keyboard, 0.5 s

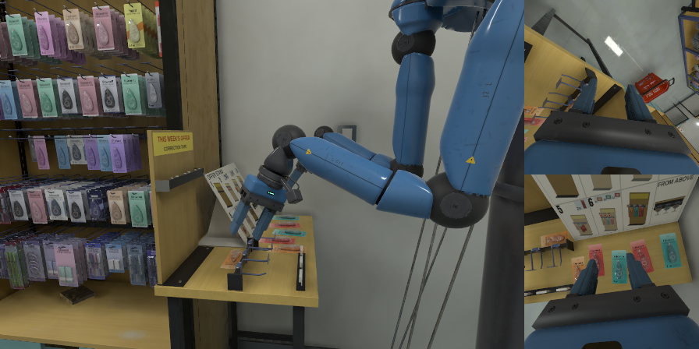R 108 199 1116, -57 82 9, 15 0 99, 52. L -40 221 633, -45 90 2, -82 -40 -41, 51. Base. Camera 410, 0 14 99, 100 2 0

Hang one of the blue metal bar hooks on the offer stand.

L> r1 w35 k25 e47 j5 x11
